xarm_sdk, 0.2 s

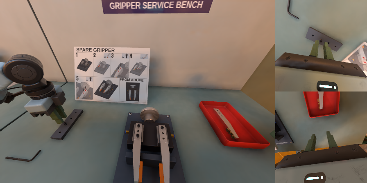R 355 -358 154, -1 -1 -100, 1 -100 1, 36. L 483 308 59, 1 -1 -100, 99 16 0, 18. Base. Head 0 35. Camera 226 0 370, 82 0 -57, 0 -100 0
right.set_servo_cartesian([354.9, -357.7, 154.1, 179.5, 0.4, 0.4])
right.set_gripper_position(279)
left.set_servo_cartesian([482.8, 307.7, 58.7, 179.7, 0.5, 99.4])
left.set_gripper_position(136)
base.move(0.0, 0.0, 0.0)
head.move(0.1, 35.1)

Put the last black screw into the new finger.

right.set_servo_cartesian([354.8, -357.7, 154.0, 179.5, 0.4, 0.4])
left.set_servo_cartesian([482.6, 307.6, 45.5, 179.8, 0.5, 99.4])
base.move(0.0, 0.2, 0.0)
